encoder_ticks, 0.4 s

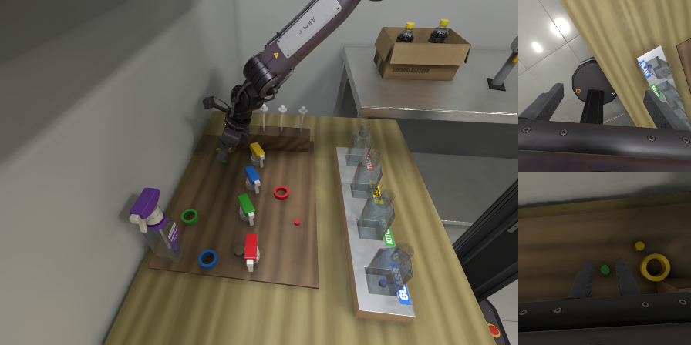R joints 61 73 -124 46 -16 11 -37, 362 -778 52, 25 -34 -91, -82 -58 0, 30. L joints 146 -8 -135 99 -28 48 -159, 441 -50 386, 0 0 -100, 0 -100 0, 110. Torso joints 922. Base. Camera 723 -284 562, -52 -49 -70, -67 74 -2
2744,2882,640,2576,1869,2168,1632,30,3711,1962,516,3172,1725,2592,237,110,922,0,0,2048

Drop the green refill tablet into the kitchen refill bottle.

2731,2873,642,2563,1875,2174,1639,30,3711,1961,516,3171,1725,2593,237,110,922,0,0,2048
